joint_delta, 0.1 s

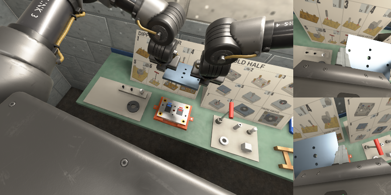R joints 106 -2 -116 102 -70 -18 14, 573 -32 255, 49 -5 -87, -3 -100 4, 0. L joints 103 17 -114 114 -72 -25 5, 574 142 256, 49 3 -87, 0 -100 -4, 0. Torso joints 910. Base. Head 25 58. Camera 129 29 730, 47 22 -86, 42 -91 0

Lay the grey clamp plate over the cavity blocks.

R500501508498515495496500 L499501509498516499491500 B499500500 E499500
